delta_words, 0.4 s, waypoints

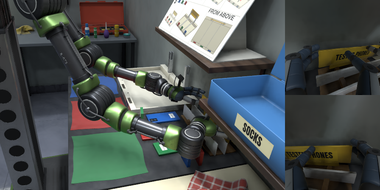R 340 517 767, 90 12 41, 41 3 -91, 93, tips 0 -55 145, 12 53 147, -12 58 146. L 282 518 957, 99 13 -10, -9 -5 -99, 66, tips 0 41 146, 12 -41 146, -12 -43 146. Base. Camera 625, 2 47 88, 100 -3 0

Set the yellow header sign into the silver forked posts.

R left 1 up 16 tipaway 0 close 16t500500500i500500500m500489501 L up 16 tipaway 0 close 3t500500500i500500500m500509500 B500500500
